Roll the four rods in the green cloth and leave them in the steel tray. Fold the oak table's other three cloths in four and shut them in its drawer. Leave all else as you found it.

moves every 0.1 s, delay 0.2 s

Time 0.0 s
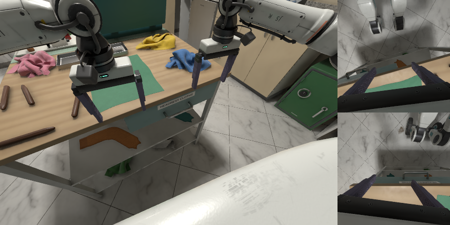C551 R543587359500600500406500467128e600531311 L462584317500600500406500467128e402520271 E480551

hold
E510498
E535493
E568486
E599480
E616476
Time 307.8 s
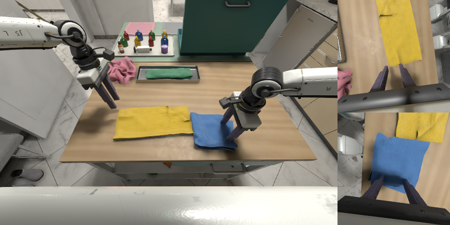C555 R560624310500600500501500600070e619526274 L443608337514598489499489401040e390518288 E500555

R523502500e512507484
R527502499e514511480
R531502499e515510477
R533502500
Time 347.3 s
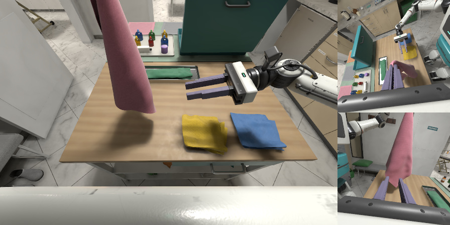C555 R514574321403524501501500600035e626554262 L466506329559578520499526403003e385501274 E500555

hold
hold
hold
hold
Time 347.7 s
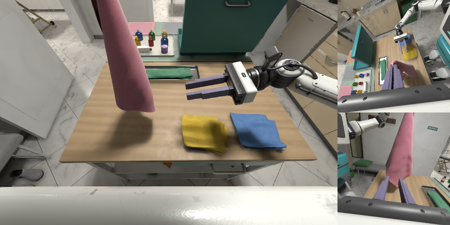C555 R514574321403524501501500600035e626554262 L466506329559578520499526403003e385501274 E500555

hold
L500500500498496500500
L501500501496491501500
L501499501495487501500
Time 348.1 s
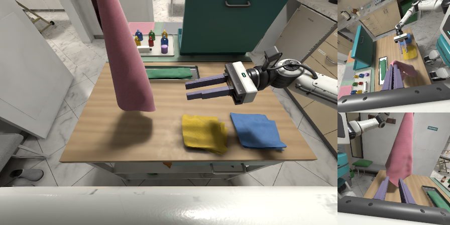C555 R514574321403524501501500600035e626554262 L466506329559578521502525403003e386501274 E500555

L501500501494486500500
L500500501493485499500
L501500501494484499500e502491494
L501500501494483499500
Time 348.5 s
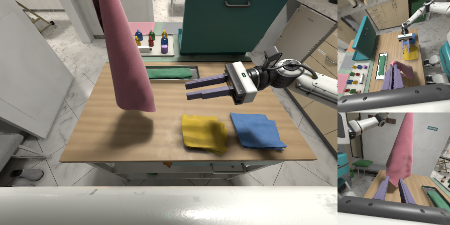C555 R514574321403524501501500600035e626554262 L466505330554581525522516404003e387498273 E500555

L501499501494483499500
L501500501495483498500
L501500501495483498500
L501499501495483498500
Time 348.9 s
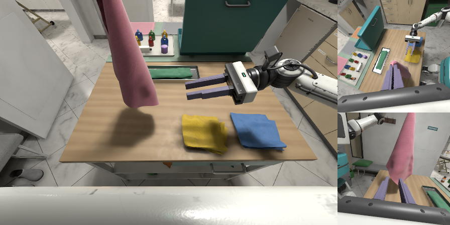C555 R514574321403524501501500600035e626554262 L467505330548582531547507412003e388494271 E500555

L501500501496483498500
L501500501496483497500
L501500501496483497500
L501500501496483497500
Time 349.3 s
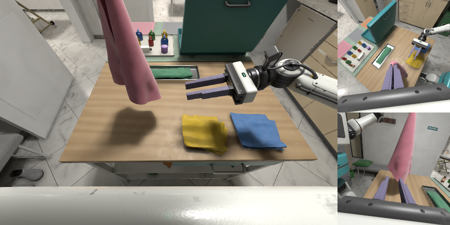C555 R514574321403524501501500600035e626554262 L467505331541583537568499427003e389491269 E500555

L501500501497483497500e503491494
L501500501497483496500
L501500501497483496500
L501500501498483496500
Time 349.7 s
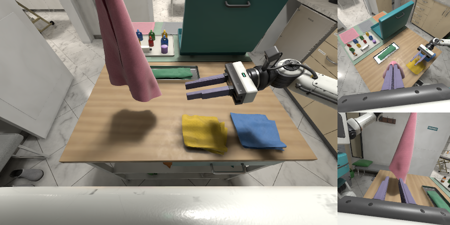C555 R514574321403524501501500600035e626554262 L468506331535583543585491448003e390488267 E500555

L501500501498484496500
L501499501498484496500
L501500501499485495500
L501500500499487496500
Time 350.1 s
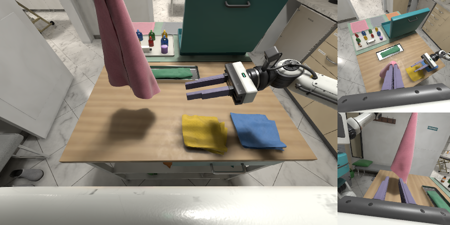C555 R514574321403524501501500600035e626554262 L468505332528583548595484471003e392485266 E500555

L500500500499490497500
L500500501500494498500e502496496
hold
hold
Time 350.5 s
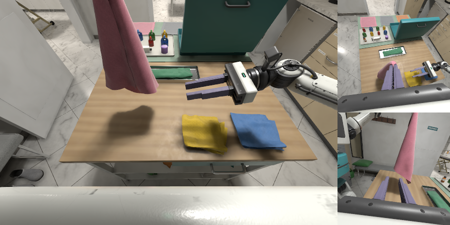C555 R514574321403524501501500600035e626554262 L469506332525582551597479486003e393483264 E500555

hold
hold
hold
hold
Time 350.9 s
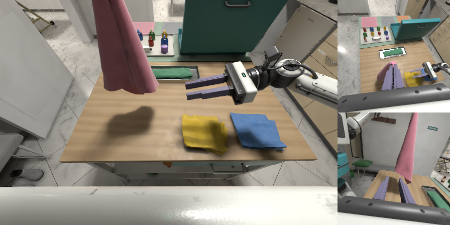C555 R514574321403524501501500600035e626554262 L469505332525582552597479486003e393483264 E500555

hold
hold
hold
hold
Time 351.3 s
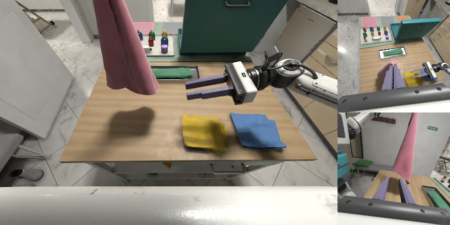C555 R514574321403524501501500600035e626554262 L469505332525582551597479486003e393483264 E500555

hold
hold
hold
hold
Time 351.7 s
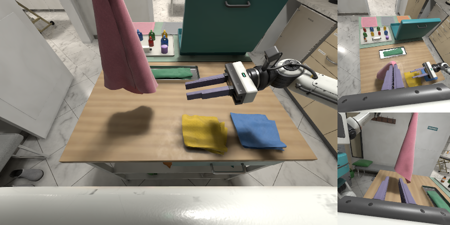C555 R514574321403524501501500600035e626554262 L469505332525582551597479486003e393483264 E500555

hold
hold
hold
hold
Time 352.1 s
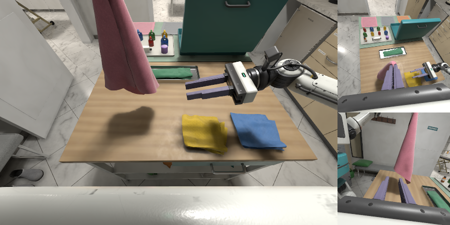C555 R514574321403524501501500600035e626554262 L469505332525582551597479486003e393483264 E500555

hold
hold
hold
hold
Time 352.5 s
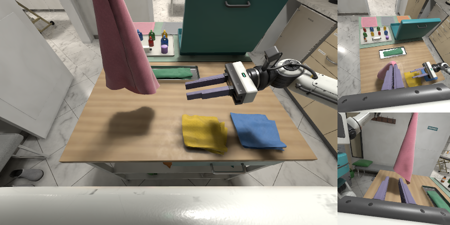C555 R514574321403524501501500600035e626554262 L469505332525582551597479486003e393483264 E500555

hold
hold
hold
R497500500500501499500 L501500502499498500500
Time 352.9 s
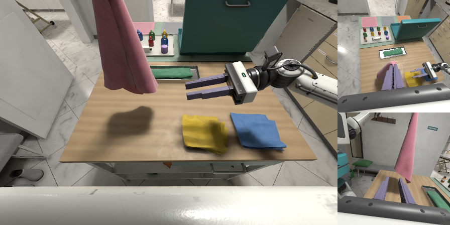C555 R514574321403524501501500600035e626554262 L469505332525582551597479486003e393483264 E500555

R495500500500502498500 L501500504499495500500
R494500501499503497500 L501500505500492500500
R493500501499504497500 L501500506500491500500
R492500501500505497500 L502500507499491501500
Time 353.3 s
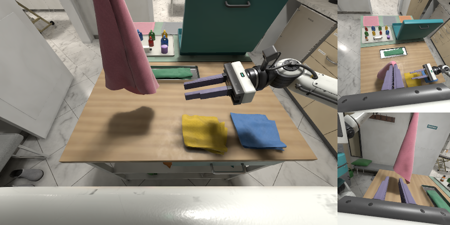C555 R512574321404527503504501600035e626553262 L469505333521583552598479493003e395481264 E500555

R491501501500506497500 L502499509499490501500
R491500501500507497500 L502500509500489500500
R491500500500507498500 L501500508500489500500
R490500501500507498500 L501499508500489500500
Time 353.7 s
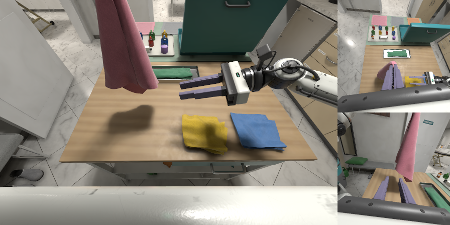C555 R508575322406531512513500599035e626550262 L470505337512583554598480509003e401478266 E500555

R491500501500508499500 L502499509501488500500
R491500501500508500500 L502500509501489500500
R492500501500507500500 L502500508501490500500
R492500501501507500500 L501500507501491500500
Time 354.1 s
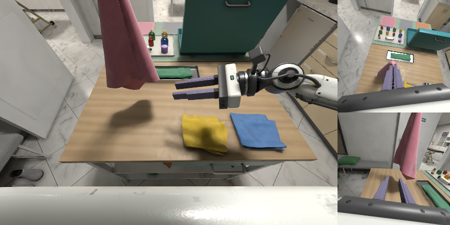C555 R504575322408533523524500597035e626547263 L471505341503583556595480525003e408475267 E500555

R493500501501507501500e498483506 L501500506501492500500
R494499500500505501500e498479507 L501500505501493500500
R495499499500504501500e497481507 L501500505501494500500
Re499489504
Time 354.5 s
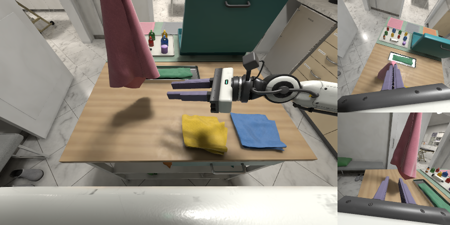C555 R500574323411531532533500594035e626540266 L471505343496582556591480537003e413473268 E500555

hold
hold
hold
hold
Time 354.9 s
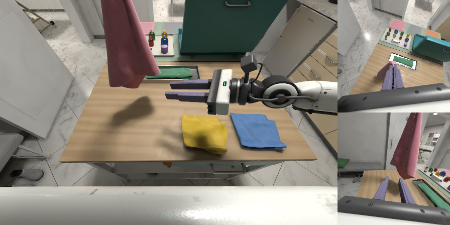C555 R500574323411531534535500594035e625537267 L471505344494582557590479539003e415473268 E500555

hold
hold
hold
hold
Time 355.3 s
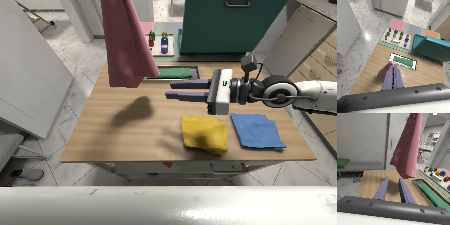C555 R500574323411531534535500594035e625537267 L471505344494582557590479539003e415473268 E500555

hold
hold
hold
hold
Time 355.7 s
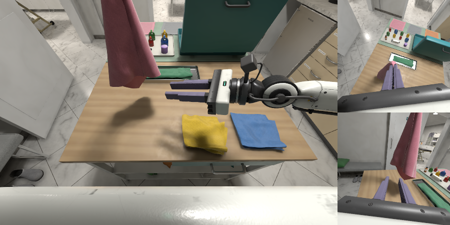C555 R500574323411531534535500594035e625537267 L471505344494582557590479539003e415473268 E500555

hold
hold
hold
hold
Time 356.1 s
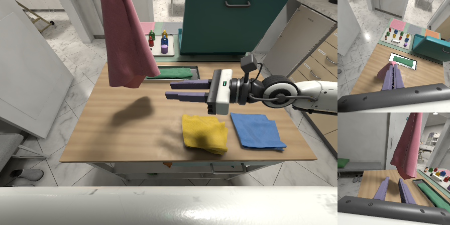C555 R500574323411531534535500594035e625537267 L471505344494582557590479539003e415473268 E500555

hold
hold
hold
hold
hold
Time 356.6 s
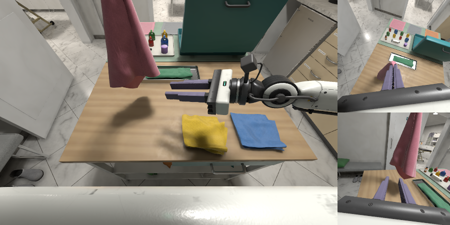C555 R500574323411531534535500594035e625537267 L471505344494582557590479539003e415473268 E500555

hold
hold
hold
hold
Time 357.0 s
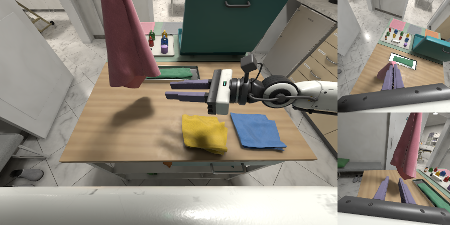C555 R500574323411531534535500594035e625537267 L471505344494582557590479539003e415473268 E500555

R492499502e493487511 Le500500500
R485497504500500500497e483464523 Le500500500
R480496506500500500500e473450528
R479496509e468454527
R478497512e468466524
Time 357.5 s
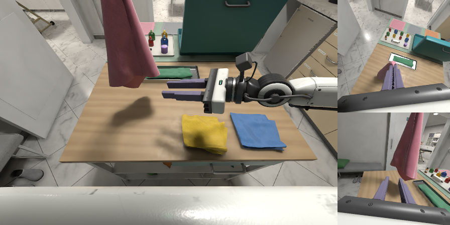C555 R495573324411530533535500594035e618524275 L471505344494582557590479539003e415473268 E500555

R477496511
R480496510
R484497509
R489497509
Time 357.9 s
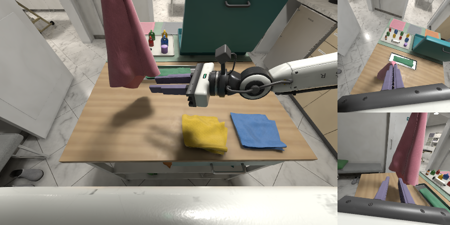C555 R485572328411531533535500594032e606513284 L471505344494582557590479539003e415473268 E500555

R493498510
R496499510
R497499510
R499499510
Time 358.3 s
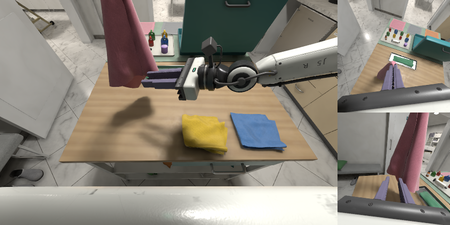C555 R481571333411531533535500594032e603515287 L471505344494582557590479539003e415473268 E500555

R499500509
R500500509
R500500508
R500500507
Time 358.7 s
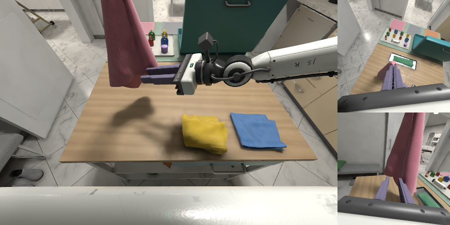C555 R480570337411531533535500594032e604520288 L471505344494582557590479539003e415473268 E500555

R500500506
R500500504
hold
hold
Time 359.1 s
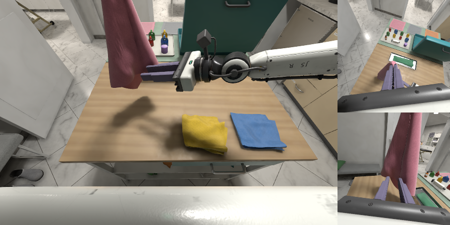C555 R480570340411531533535500594032e605525288 L471505344494582557590479539003e415473268 E500555

R500500500
hold
hold
hold
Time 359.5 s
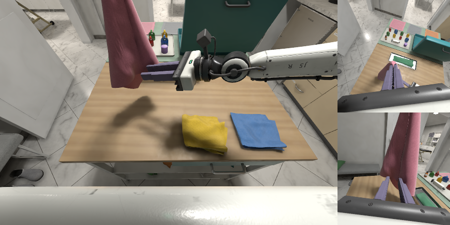C555 R480570340411531533535500594032e605526288 L471505344494582557590479539003e415473268 E500555

hold
hold
hold
hold
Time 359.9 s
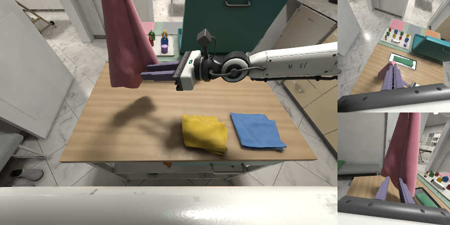C555 R480570340411531533535500594032e605526288 L471505344494582557590479539003e415473268 E500555

hold
hold
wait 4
R499500504
R499501509
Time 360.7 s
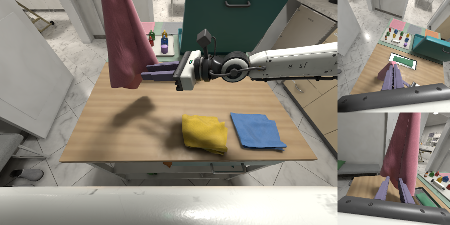C555 R480570340411531533535500594032e605526288 L471505344494582557590479539003e415473268 E500555

R499501511e502528501
R500501510e502522500
R500501506e500511500
Re500503500
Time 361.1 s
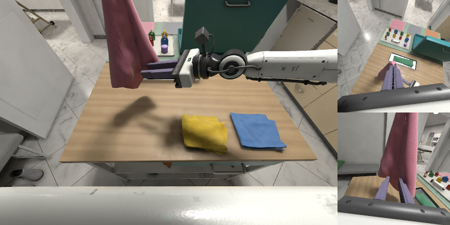C555 R480571344411531533535500594032e606536288 L471505344494582557590479539003e415473268 E500555

hold
hold
hold
hold
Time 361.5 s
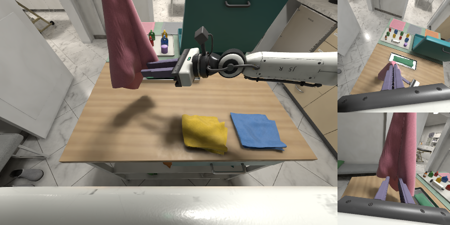C555 R480571345411531533535500594032e606536289 L471505344494582557590479539003e415473268 E500555

hold
hold
hold
hold
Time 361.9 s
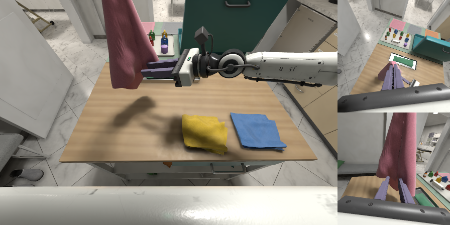C555 R480571345411531533535500594032e606536289 L471505344494582557590479539003e415473268 E500555

hold
hold
hold
hold
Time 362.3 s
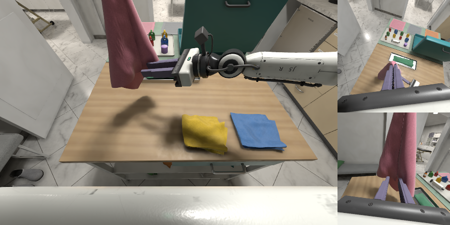C555 R480571345411531533535500594032e606536289 L471505344494582557590479539003e415473268 E500555

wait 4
R495500502
R490501503
R486502505
R485502506
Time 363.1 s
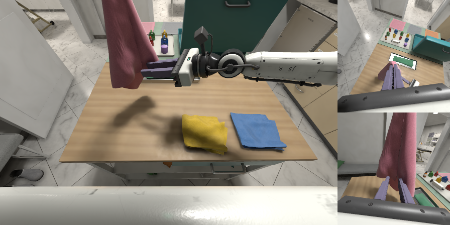C555 R478571345411531533535500594032e603535290 L471505344494582557590479539003e415473268 E500555

R487502505
R490501503
R494500502
R498500501500500500497
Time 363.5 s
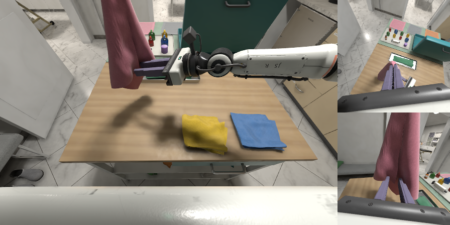C555 R472572347411531533535500594032e598533294 L471505344494582557590479539003e415473268 E500555

hold
hold
hold
hold
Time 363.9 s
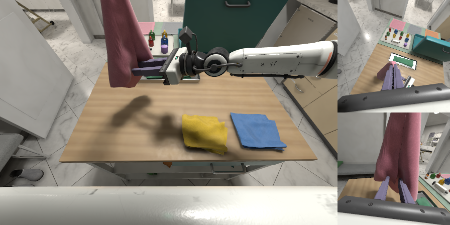C555 R471572348411531533535500594030e597532294 L471505344494582557590479539003e415473268 E500555

hold
hold
hold
hold
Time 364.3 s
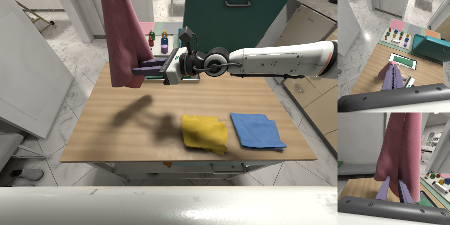C555 R471572348411531533535500594029e597532294 L471505344494582557590479539003e415473268 E500555

hold
hold
hold
hold
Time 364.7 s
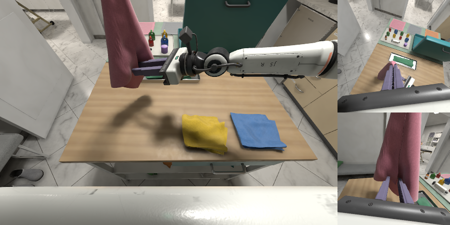C555 R471572348411531533535500594029e597532294 L471505344494582557590479539003e415473268 E500555

hold
hold
hold
hold
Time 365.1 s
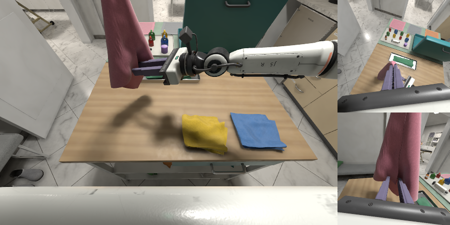C555 R471572348411531533535500594029e597532294 L471505344494582557590479539003e415473268 E500555

hold
hold
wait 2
R498500500500497498497e503529498
R499500501499494497500e503543497
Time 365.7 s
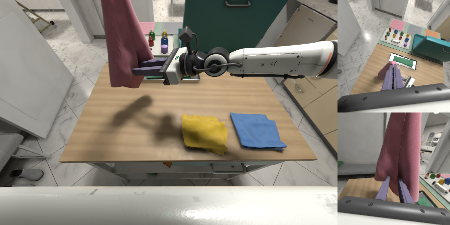C555 R471572348411531533535500594029e597532294 L471505344494582557590479539003e415473268 E500555

R502501503499493497493
R500499501500489497500
R498500500499487497500
R498500500499486499490
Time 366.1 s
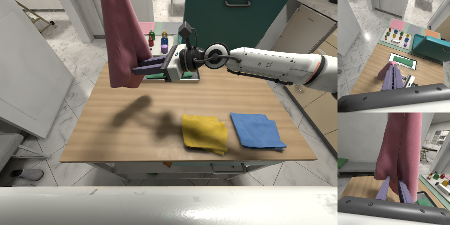C555 R471572348410535524526499597029e596548294 L471505344494582557590479539003e415473268 E500555

R499500501500486501500
R499500501500487503500
R498500500500490504493
R499501500501493503500
